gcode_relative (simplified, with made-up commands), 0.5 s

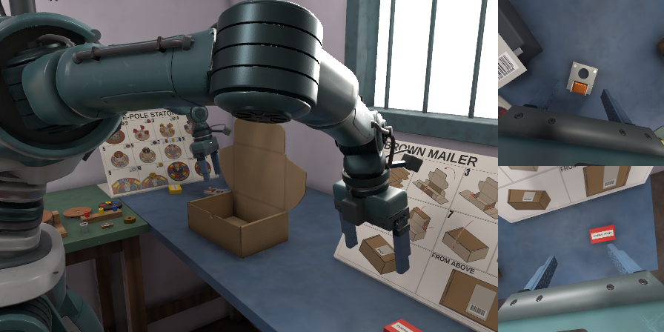R 492 -344 141, 24 3 -97, 10 -100 -1, 95. L 526 448 75, 16 -15 -98, -72 -70 0, 80. Base. Camera 29 -802 451, 44 86 -25, 89 -46 -2

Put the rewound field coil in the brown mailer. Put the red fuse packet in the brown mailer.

T1 G91 G1 X15.8 Y-57.4 Z-62.6 A-0.1 B2.8 C-1.1 S94.8
